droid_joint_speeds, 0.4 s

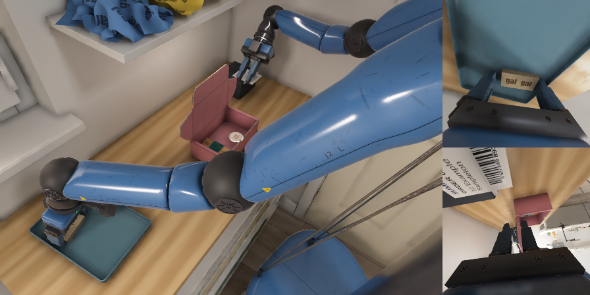R joints 5 37 49 47 -100 -104, 607 -103 130, -16 73 -66, -98 -20 0, 24. L joints 37 31 52 2 -66 -8, 561 562 20, 26 14 -96, -49 87 0, 83. Torso joints 738. Base. Camera 93 560 674, 45 -51 -73, -70 -71 6

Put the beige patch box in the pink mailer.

[0.00, 0.00, 0.00, 0.00, 0.00, 0.00, 0.75, 0.00, 0.00, 0.00, 0.00, 0.00, 0.00, 0.21, 0.000, 0.000, 0.000, 0.000]
